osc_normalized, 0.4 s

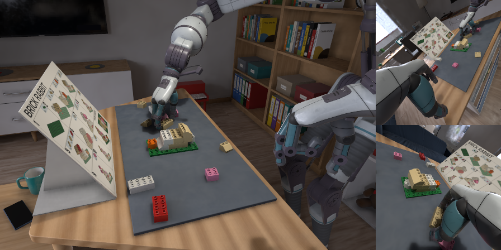R 663 -182 31, 1 1 -100, 78 63 2, 41, tips 21 15 153, 21 100 154, 9 54 93. L 510 353 179, 0 0 -100, -84 54 0, 49, tips 21 -11 153, 21 -105 155, 9 -54 93. Camera 864 662 471, -29 -84 -47, -95 32 1

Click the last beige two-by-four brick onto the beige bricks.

[0.000, 0.000, 0.000, 0.000, 0.000, 0.000, 0.65, 0.012, 0.182, -0.034, 0.026, -0.182, -0.034, 0.000, -0.003, -0.025, 0.000, 0.000, 0.000, 0.000, 0.000, 0.000, 0.19, 0.000, 0.000, 0.000, 0.000, 0.000, 0.000, 0.000, 0.000, 0.000]
